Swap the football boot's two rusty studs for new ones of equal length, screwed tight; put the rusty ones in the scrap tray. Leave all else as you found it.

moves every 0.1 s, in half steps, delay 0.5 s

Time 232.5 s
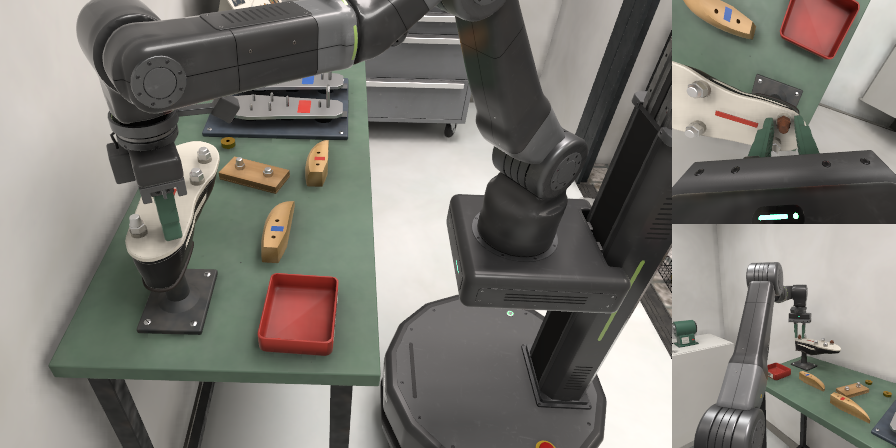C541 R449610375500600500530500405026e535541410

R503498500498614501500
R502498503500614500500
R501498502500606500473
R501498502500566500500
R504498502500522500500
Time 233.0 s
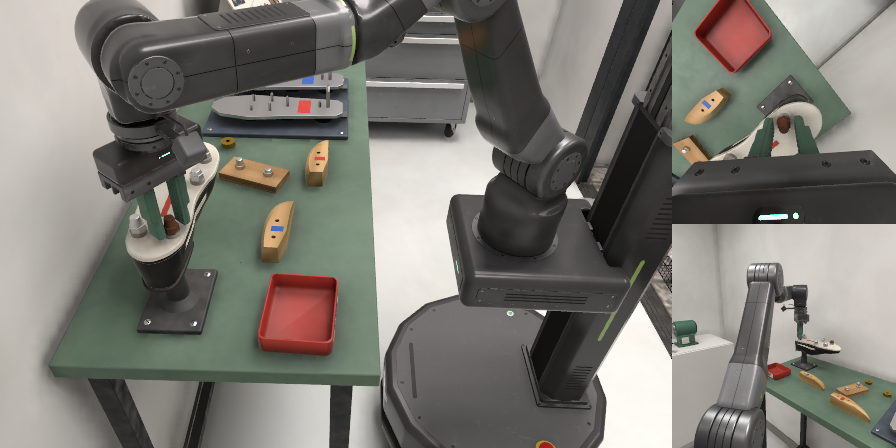C541 R449610375500600500429500429026e534542410

hold
hold
hold
hold
hold
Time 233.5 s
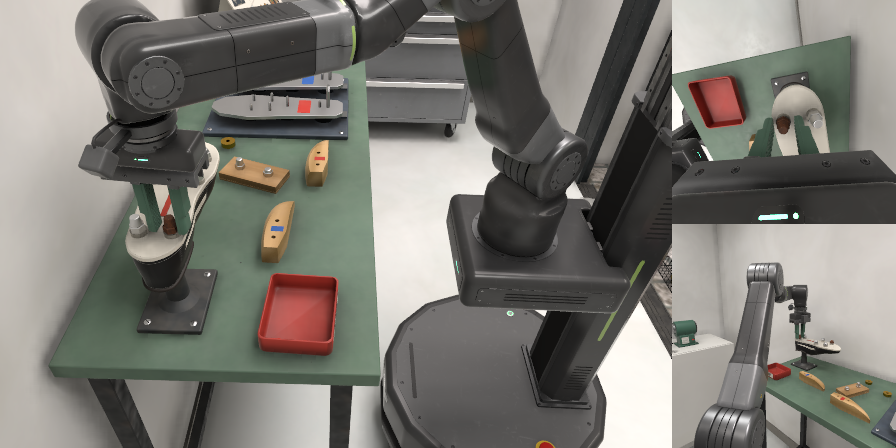C541 R449610375500600500401500515026e534542410

R501498502500452500500
R501498502500404500500
R501498502498388501500
R501498502498386501500
R501498502500386500500
R501498502500386500500
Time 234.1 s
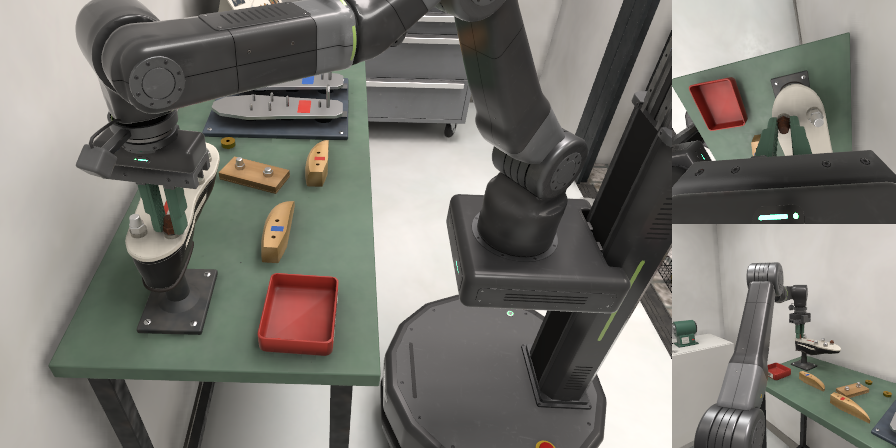C541 R449610375500600500401500511016e535541410

R501498502498386501500
R501498502498386501500
R501498502500386500500
R501498502500386500500
R501498502498386501500
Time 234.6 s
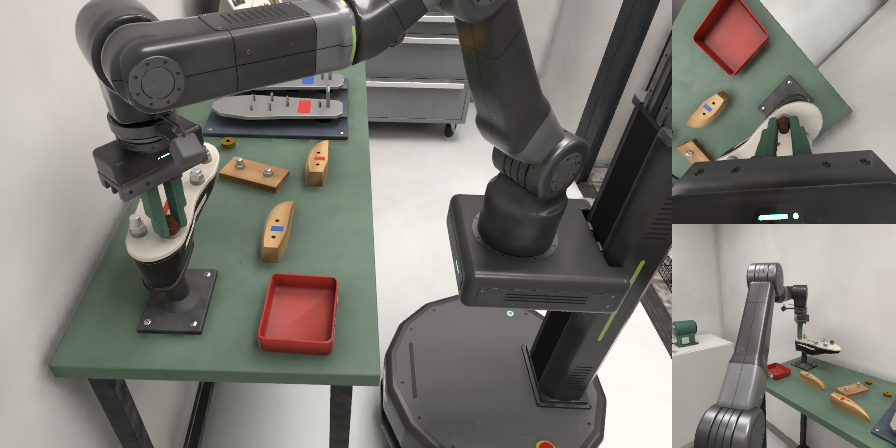C541 R449610375500600500443500418015e534542410

R501498502498386501500
R501498502500386500500
R501498502500386500500
R501498502498386501500
R501498502498386501500
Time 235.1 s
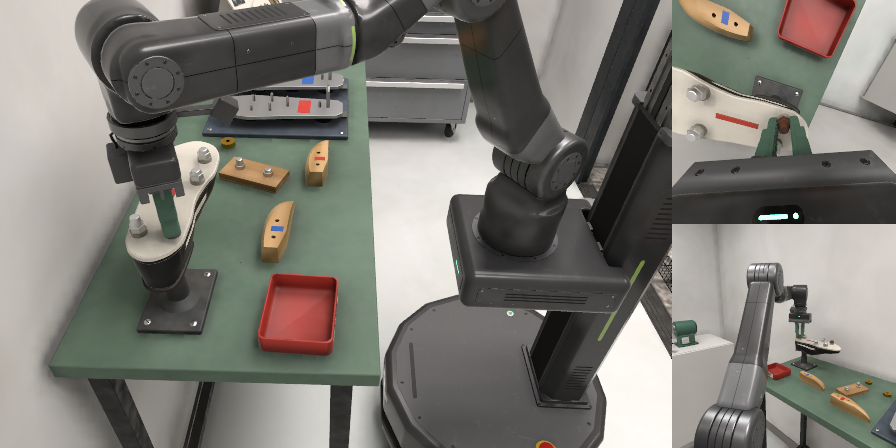C541 R449610375500600500536500407015e534542410

R501498502500386500500
R501498502500386500500
R501498502498386501500
R501498502498386501500
R501498502500386500500
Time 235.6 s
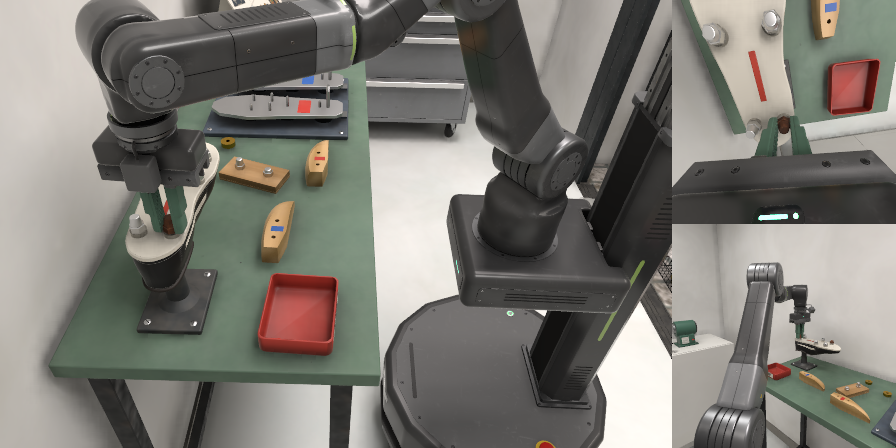C541 R449610375500600500600500500015e534542410

R501498502498386501500
R501498502498386501500
R501498502500394500511
R501498502498436501500
R501498502498478501500
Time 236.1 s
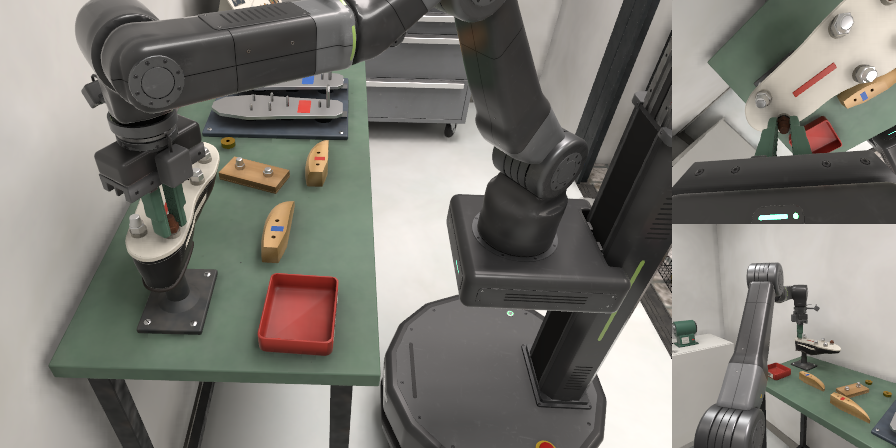C541 R449610375500600500555500583015e534542410

hold
R501498502500508500500
R504496502500550500500
R504496502500592500500
R502498503500610500500
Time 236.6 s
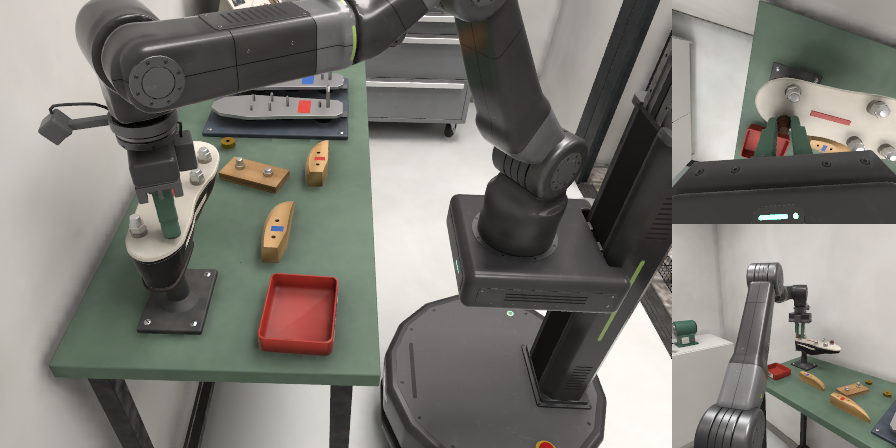C541 R449610375500600500465500594026e535542410

R501498502500614500500
R501498502500614500500
R503498500500614500500
R502498503500614500500
R502498503500614500500
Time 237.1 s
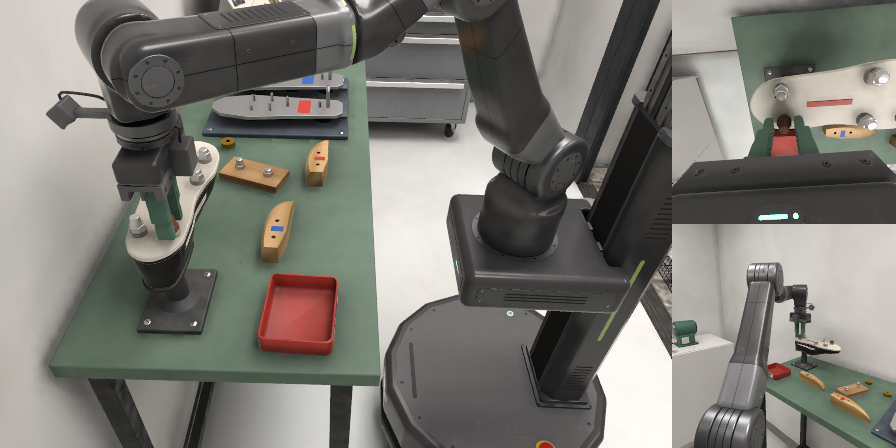C541 R449610375500600500511500599026e535541410

R501498502500614500500
R503498500500614500500
R503498500500614500500
R502498503500614500500
R501498502500614500500
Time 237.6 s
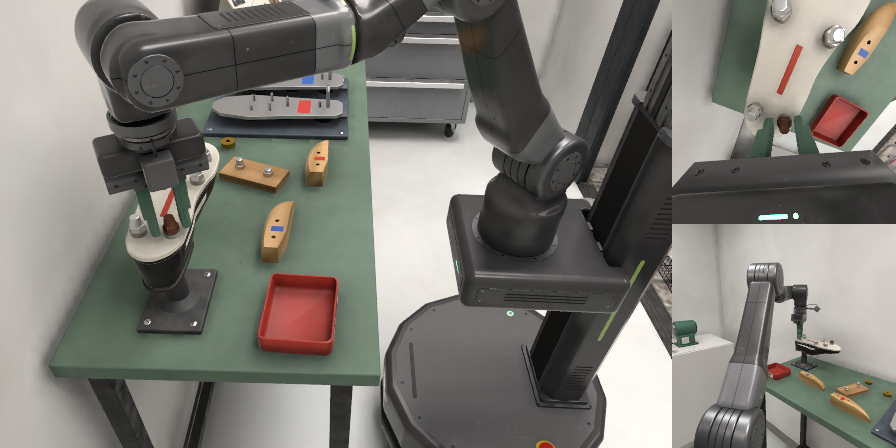C541 R449610375500600500593500536026e534542410

R501498502500614500500
R503498500500612500500
R502498503500612500500
R502498503500614500500
R501498502498614501500
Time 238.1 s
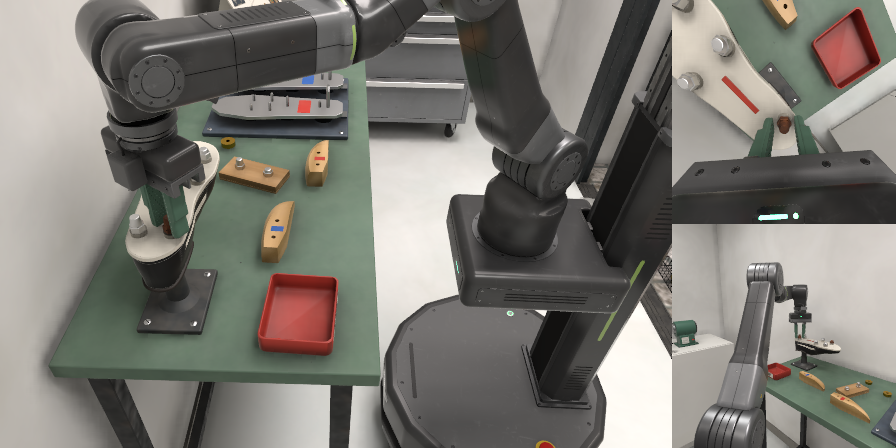C541 R449610375500600500575500434026e535541410

R503498500498614501500
R504498502500614500500
R501498502500614500500
R501498502500614500500
R502498503500614500500
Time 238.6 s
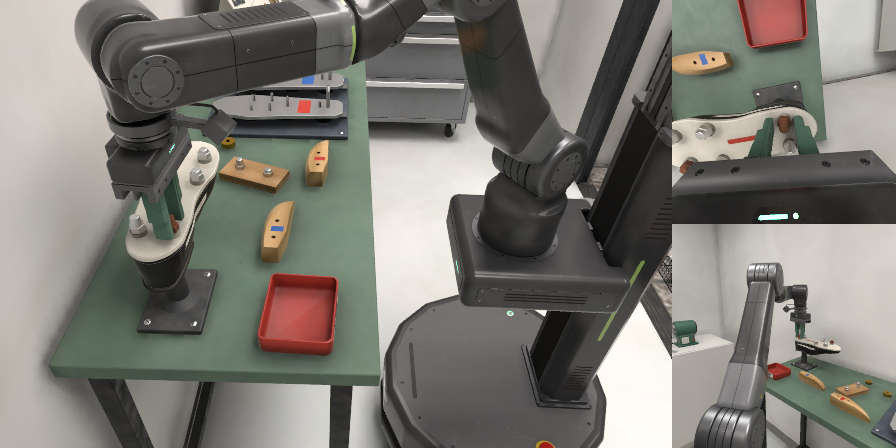C541 R449610375500600500476500403026e535542410

R502498503498606501473
R501498502498566501500
hold
hold
R501498502500500500500
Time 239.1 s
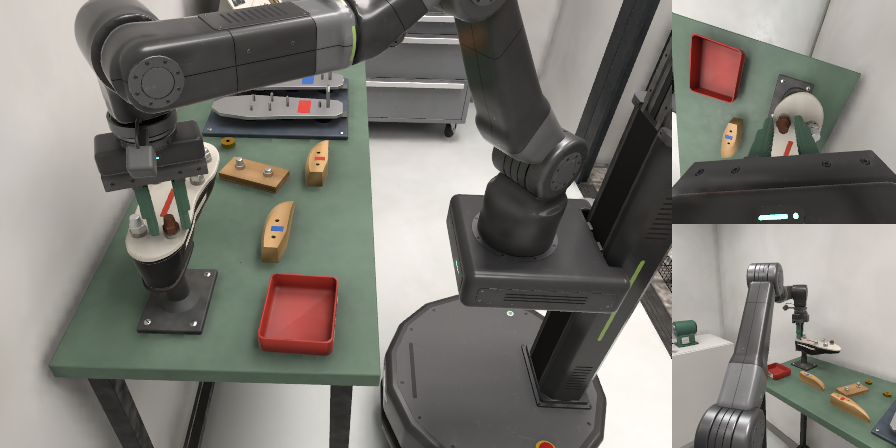C541 R449610375500600500403500476026e535542410

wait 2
R501498502500450500500
R501498502500402500500
R501498502500386500500
R501498502500386500500
R501498502500386500500
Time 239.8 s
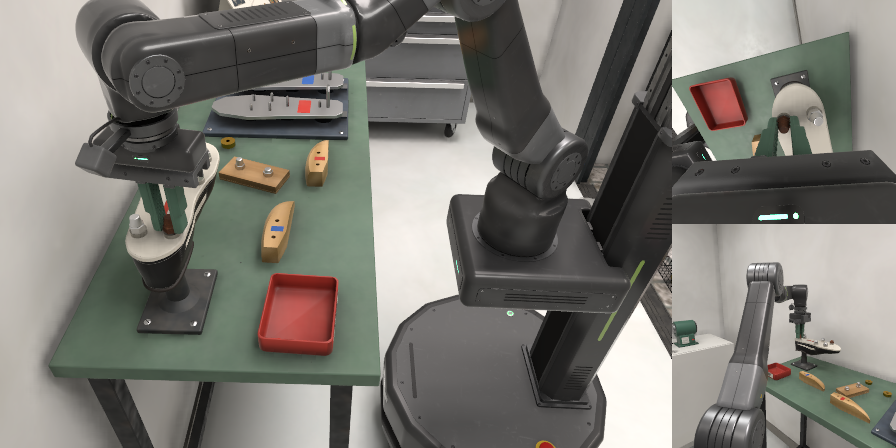C541 R449610375500600500401500517016e535541410

R501498502500386500500
R501498502500386500500
R501498502500386500500
R501498502500386500500
R501498502498386501500
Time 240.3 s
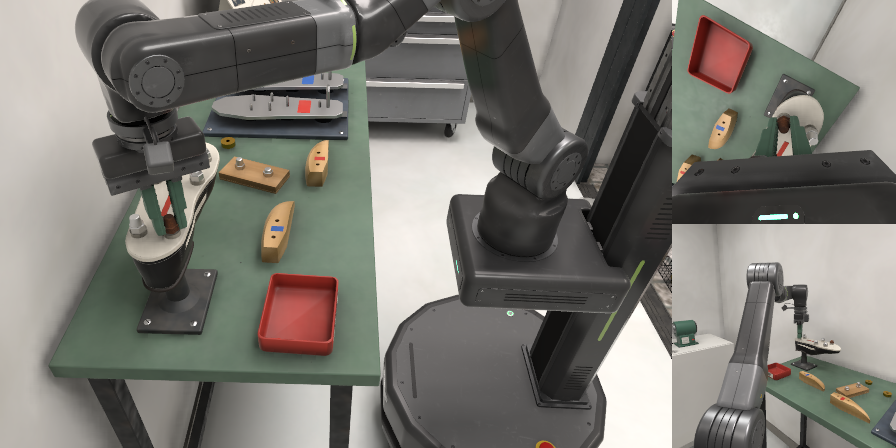C541 R449610375500600500419500441015e535542410

R501498502498386501500
R501498502500386500500
R502498503500386500500
R502498503498386501500
R502498503500386500500
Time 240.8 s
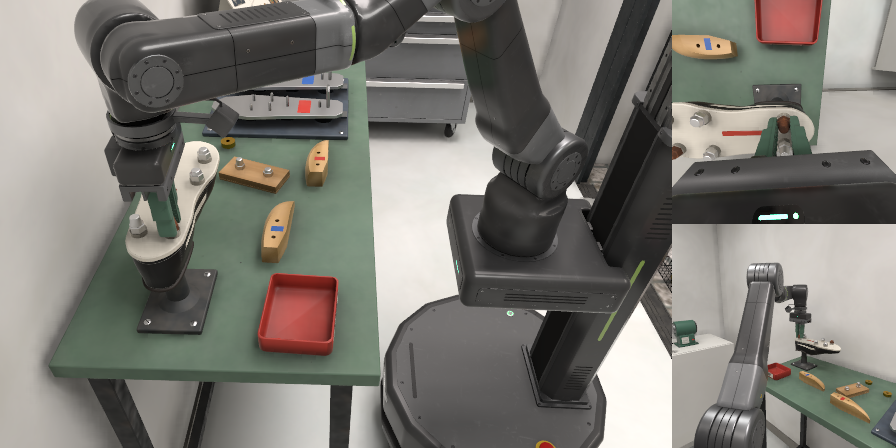C541 R449610375500600500504500400015e534542410

R502498503501386502500
R501498502501386502500
R501498502500386500500
R501498502498386501500
R501498502498386501500
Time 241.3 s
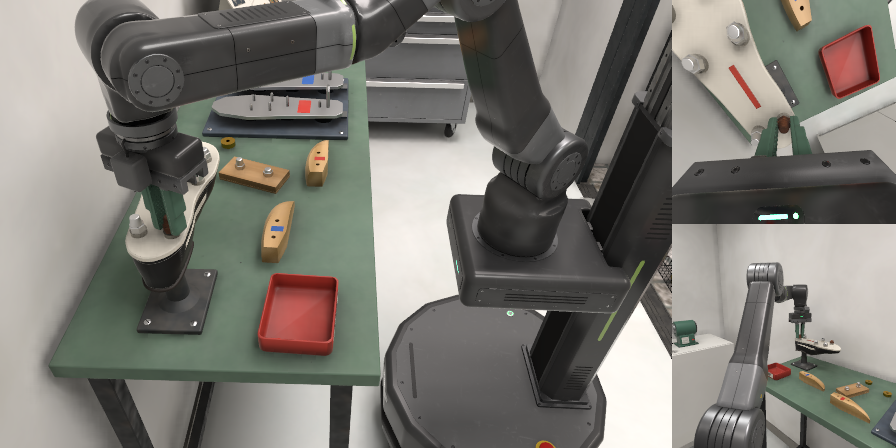C541 R449610375500600500595500468015e535541410

R500498503501386502500
R500498503500386503500
R500498503498386501500
R501498502500394500511
R501498502500434500500
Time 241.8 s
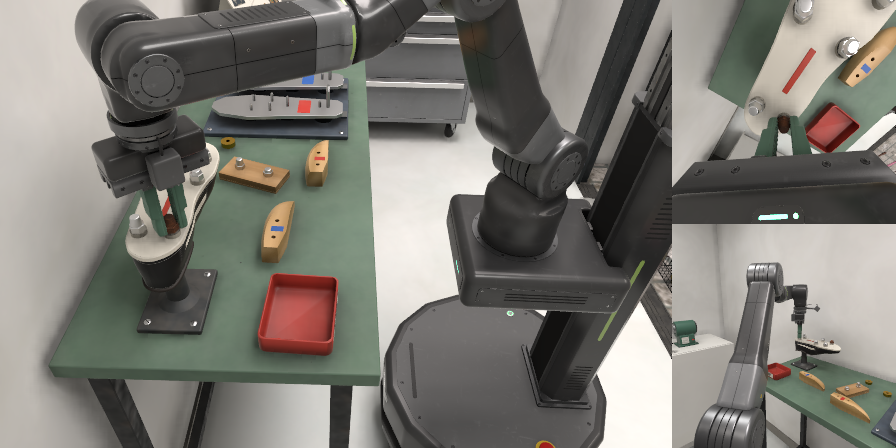C541 R450610375500600500572500569015e535541410

R501498502498478501500
hold
hold
hold
R501498502500508500500
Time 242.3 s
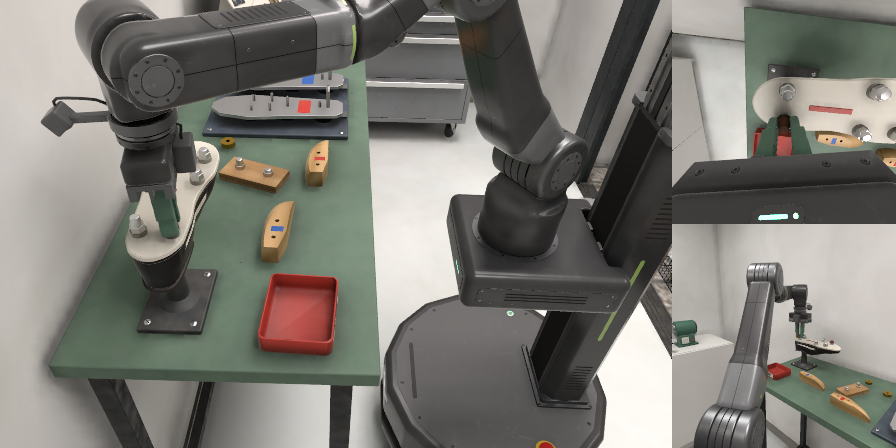C541 R450610375500600500474500597015e534542410

R501498502500548500500
R501498502500592500500
R504498502500610500500
R504498502500614500500
R501498502500614500500
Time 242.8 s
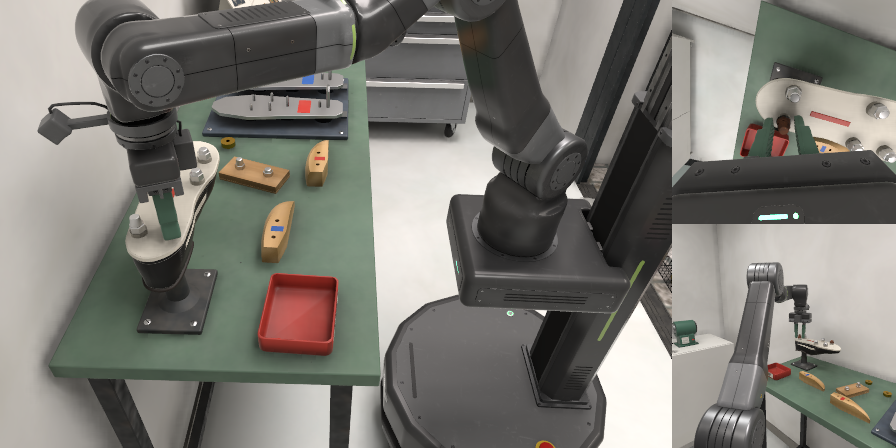C541 R449610375500600500465500594026e535541410

R501498502500614500500
R502498503500614500500
R504498502500614500500
R503498500500614500500
R501498502500614500500
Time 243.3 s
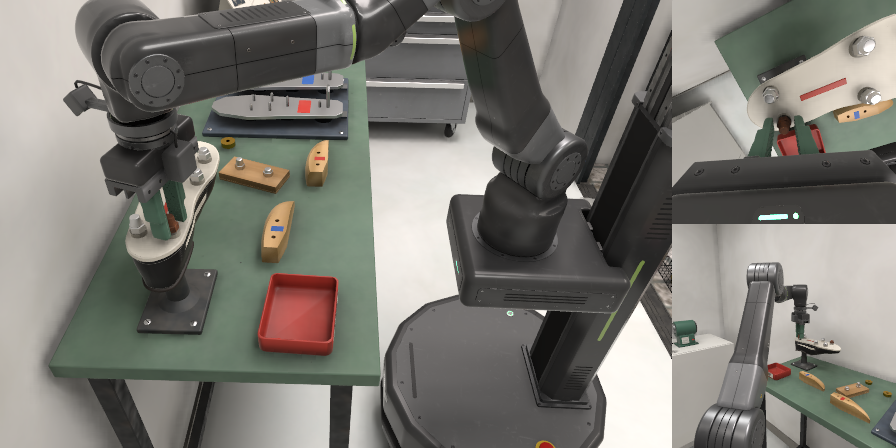C541 R449610375500600500542500591026e535541410

R501498502500614500500
R501498502500614500500
R503498500500614500500
R504498502500614500500
R502498503498614501500
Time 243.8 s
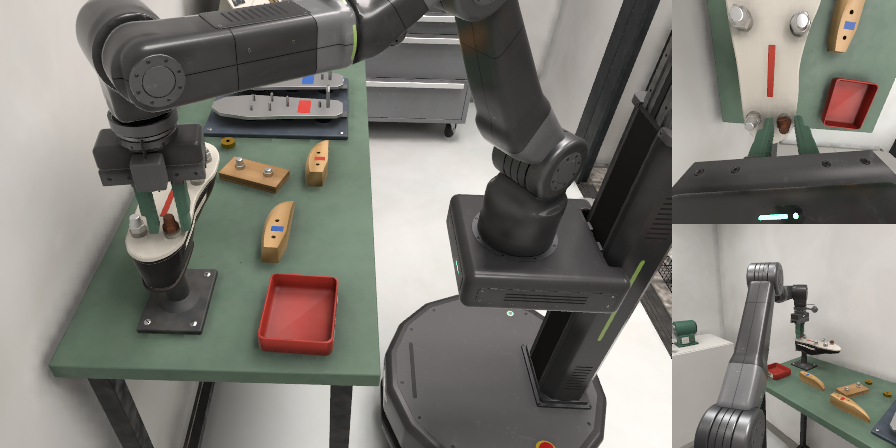C541 R449610375500600500599500515026e535541410

R501498502498612501500
R501498502499612498500
R501498502499614498500
R502498503500614500500
R504498502500614500500
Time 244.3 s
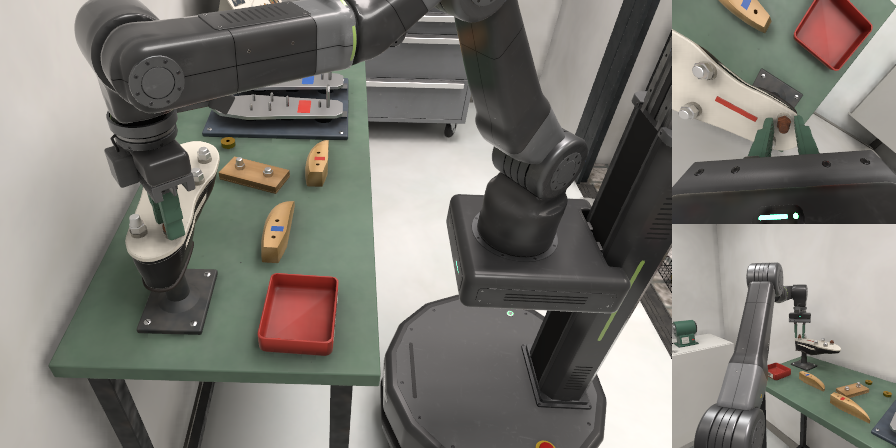C541 R449610374500600500559500419026e535541410

R503498500500614500500
R501498502500614500500
R501498502500614500500
R502498503498606501473
R502498503498566501500
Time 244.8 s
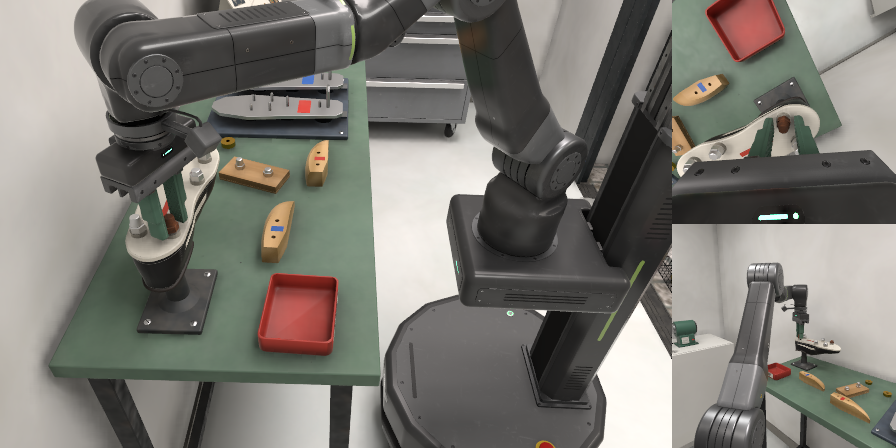C541 R449610375500600500446500416026e534542410

R502496503500522500500
hold
hold
hold
hold
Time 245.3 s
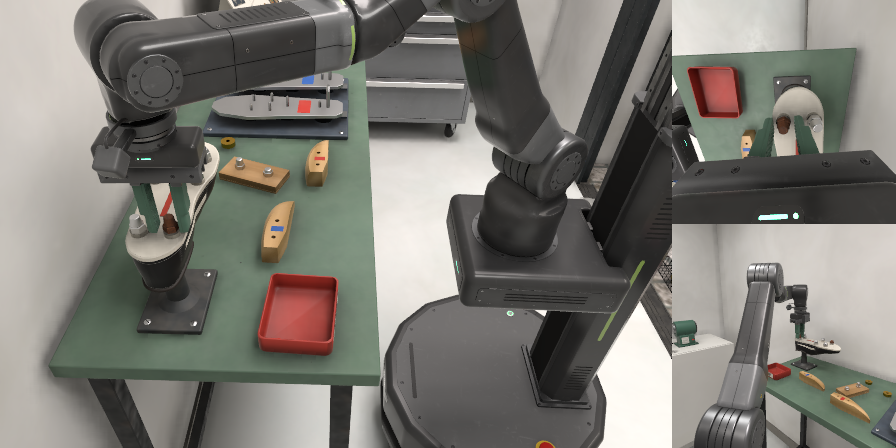C541 R449610375500600500400500506026e535541410

hold
R501498502501452502500
R501498502501404502500
R501498502500386500500
R501498502500386500500
R501498502500386500500
R503498500500386500500
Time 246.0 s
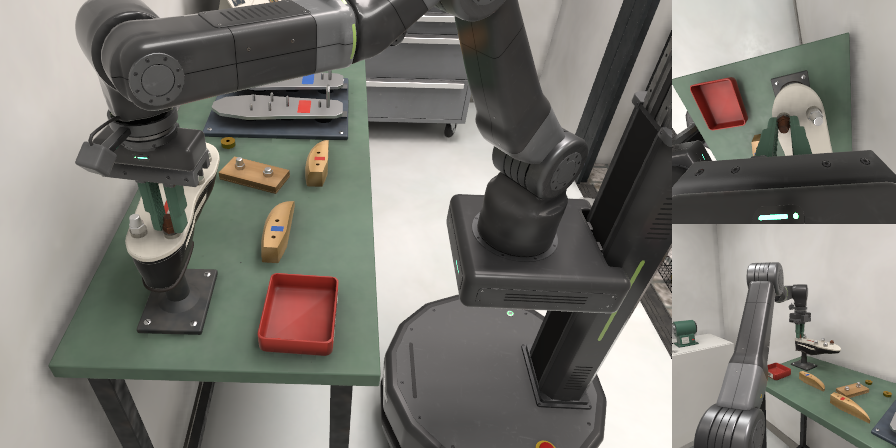C541 R449610375500600500401500516015e535541410

R503498500500386500500
R503498500500386500500
R501498502500386500500
R501498502500386500500
R502498503498386501500
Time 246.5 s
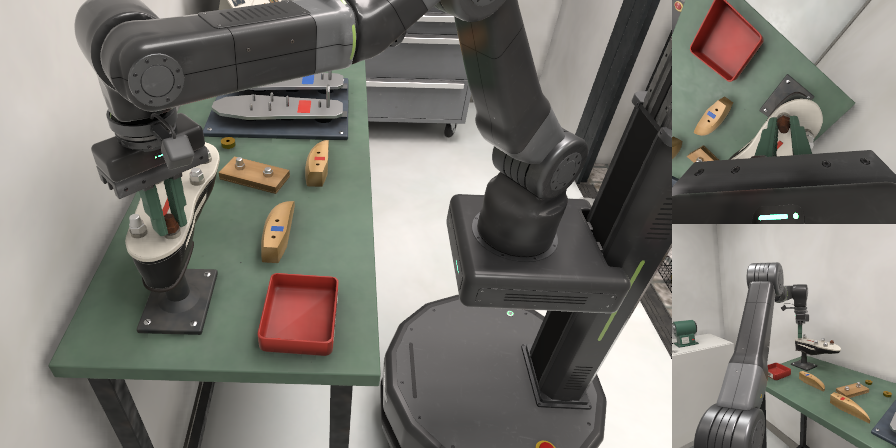C541 R449610375500600500434500425015e534542410

R502498503498386501500
R502498503500386500500
R502498503501386502500
R502498503501386502500
R501498502500386500500
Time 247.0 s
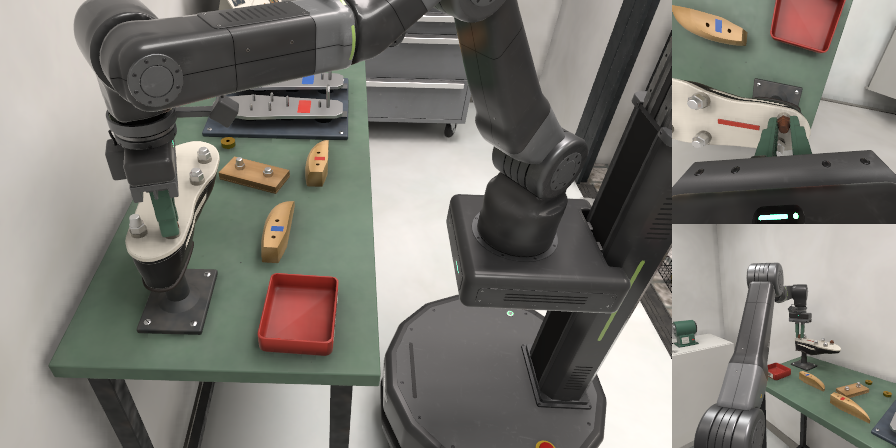C541 R449610375500600500536500407015e534542410

R501498502500386500500
R501498502501386502500
R501498502501386502500
R500498503498386501500
R500498503498386501500
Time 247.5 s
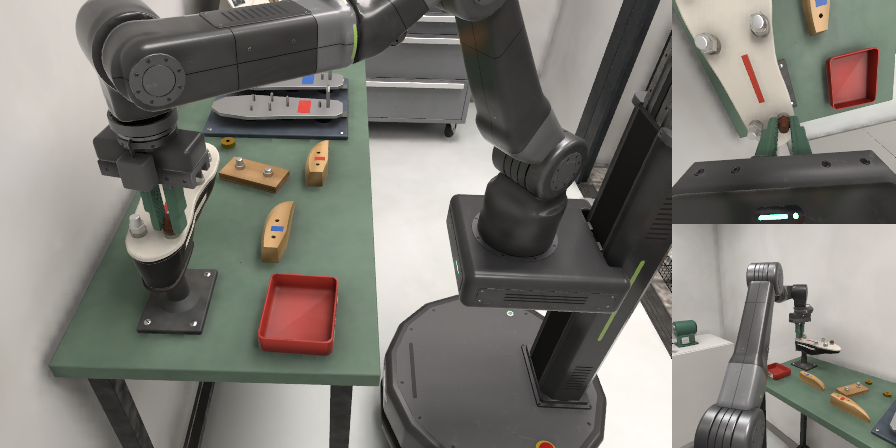C541 R449610374500600500599500489015e535541410

R500498503501386502500
R500498503501386502500
R501498502498394501511
R501498502498436501500
R501498502500478500500
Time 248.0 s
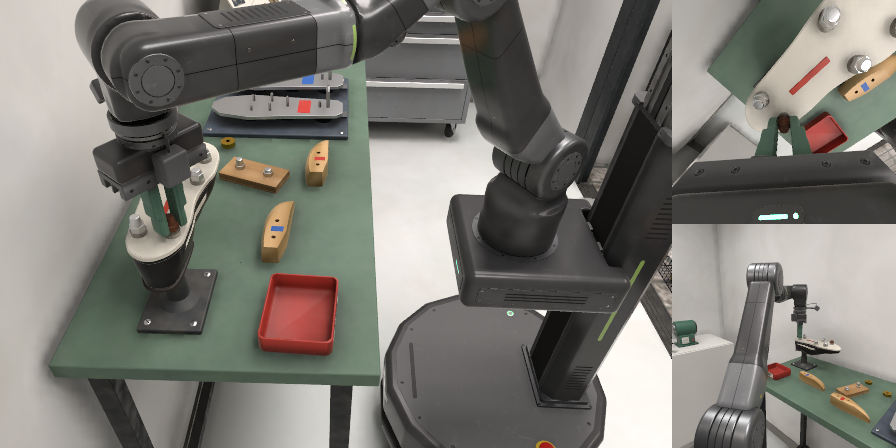C541 R450610375500600500564500577015e535541410

hold
R501498502498508501500
R501498502498550501500
R502498503500592500500
R502498503500610500500
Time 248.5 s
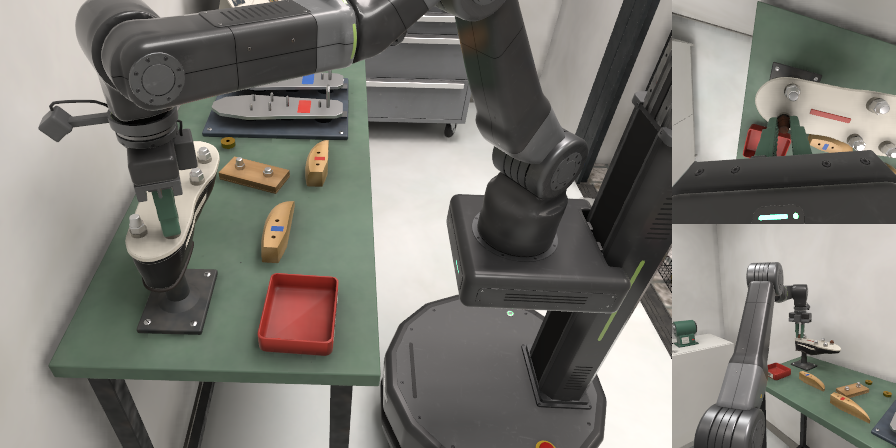C541 R450610375500600500466500594015e535541410

R503498500500614500500
R503498500500614500500
R501498502500614500500
R502498503500614500500
R502498503500614500500
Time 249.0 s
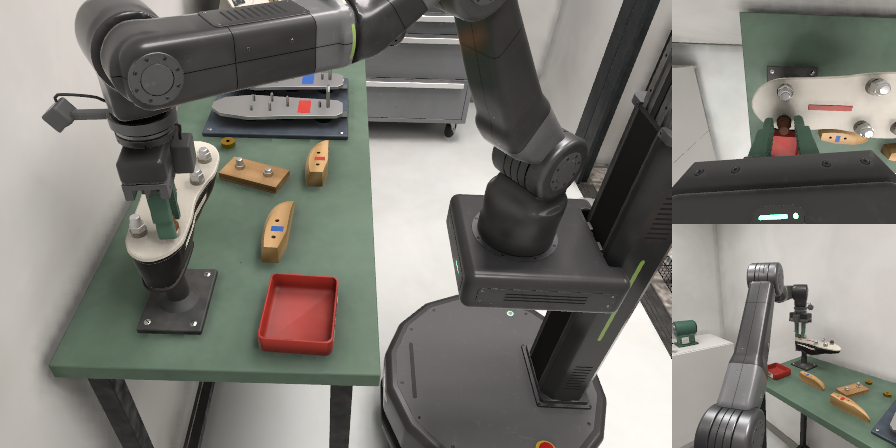C541 R449610375500600499490501599026e535541410

R503498500500614500500
R503498500500614500500
R501498502500614500500
R501498502500614500500
R502498503500614500500
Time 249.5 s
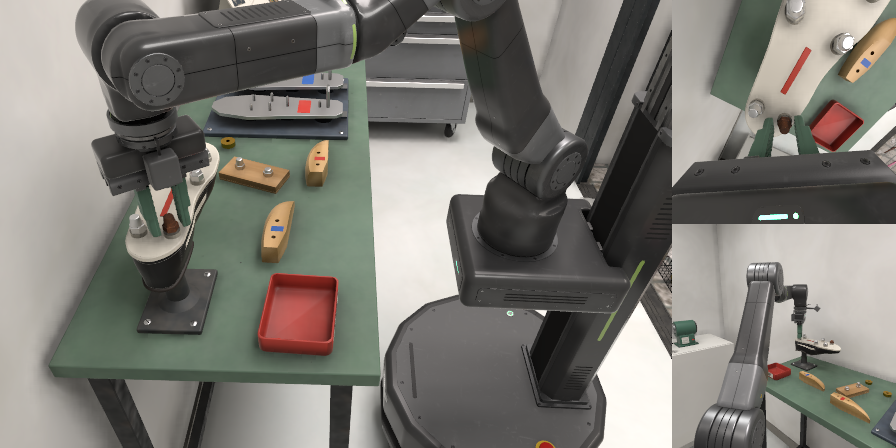C541 R449610375500600500589500546026e535541410

R504498502498614501500
R501498502498614501500
R501498502499612498500
R501498502499612498500
R504498502500614500500
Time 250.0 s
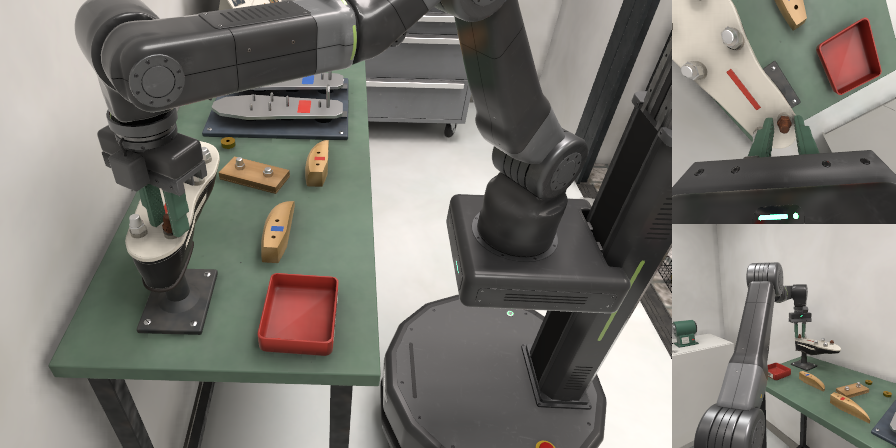C541 R449610375500600500587500451026e535541410

R504498502500614500500
R501498502498614501500
R501498502498614501500
R502498503500614500500
R501498502500614500500
